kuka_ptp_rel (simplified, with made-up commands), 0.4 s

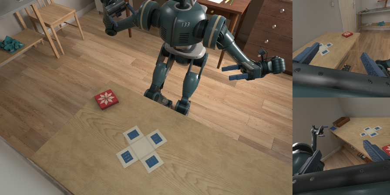R joints 11 59 49 136 -50 74 7, 276 -232 332, 44 88 -18, 86 -47 -22, 110. L joints -5 51 51 113 -53 87 -64, 345 364 238, 49 -86 -17, -82 -39 -41, 110. Torso joints 245. Base. Camera 1098 377 878, -55 -33 -77, -49 87 -3

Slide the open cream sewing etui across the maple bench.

R: PTP_REL {A1 -0.03, A2 -0.15, A3 0.19, A4 -0.03, A5 0.06, A6 0.18, A7 -0.02}
L: PTP_REL {A1 -0.01, A2 0.01, A3 0.07, A4 0.16, A5 0.00, A6 -0.04, A7 0.11}
SET_base({forward 67.3, left 62.9, turn_left -1.00})
